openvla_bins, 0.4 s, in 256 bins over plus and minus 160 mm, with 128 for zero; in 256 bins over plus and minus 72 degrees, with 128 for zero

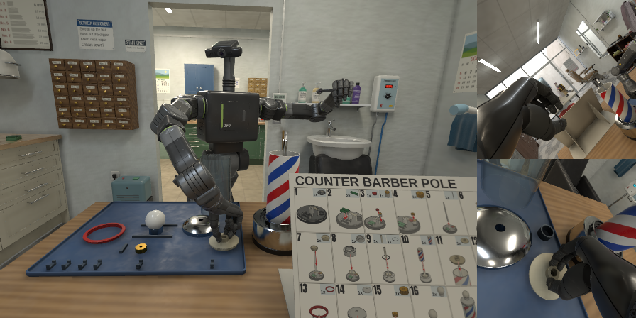R -43 223 674, -2 98 22, 68 -15 72, 18, tips 15 31 124, 24 65 125, 6 64 124, -10 40 61, -21 40 55. L 388 -224 911, -25 83 -49, 34 55 76, 16, tips 15 -31 124, 21 -62 125, 4 -62 126, -12 -62 122, -28 -65 109. Base. Camera 397, 2 -98 -22

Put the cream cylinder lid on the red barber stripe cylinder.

128 117 125 128 128 128 8 128 128 128 128 128 128 128 128 128 128 129 126 128 129 126 128 128 128 128 128 128 42 128 128 128 128 128 128 128 128 128 128 128 128 128 128 128 128 128 128
